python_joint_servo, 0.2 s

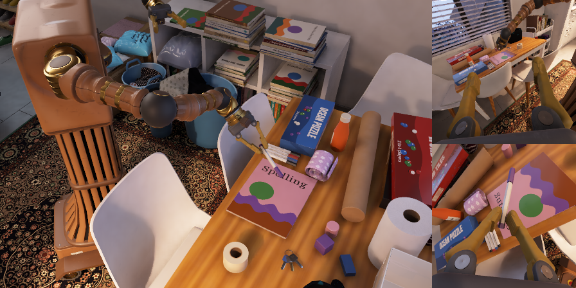R joints 98 51 59 96 -139 -73 -19, 582 -423 146, 51 -54 -67, -82 -6 -57, 11. L joints 132 62 29 124 37 -34 51, 406 129 323, 19 -97 -13, -98 -20 7, 100. Torso joints 373. Camera 184 -1289 1072, 20 69 -69, 96 -28 -1
right.servo_j([1.709, 0.886, 1.021, 1.680, -2.427, -1.281, -0.330])
right.gripper.move(0.011)
left.servo_j([2.297, 1.089, 0.512, 2.165, 0.645, -0.586, 0.883])
left.gripper.move(0.100)
torso.move(0.373)

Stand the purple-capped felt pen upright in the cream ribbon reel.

right.servo_j([1.744, 1.118, 1.098, 1.806, -2.459, -1.325, -0.008])
right.gripper.move(0.000)
left.servo_j([2.301, 1.090, 0.511, 2.166, 0.645, -0.584, 0.885])
torso.move(0.372)
